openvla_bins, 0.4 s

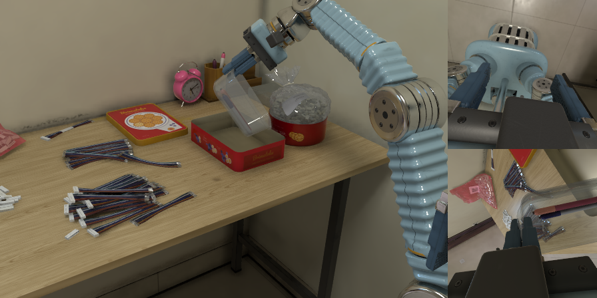R 14 -171 1086, -77 55 32, 63 70 32, 6. L 265 137 498, -3 89 46, -57 -39 73, 94. Camera 566, 3 -89 -46

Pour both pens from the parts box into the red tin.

122 109 159 133 162 177 0 128 128 128 128 128 128 255
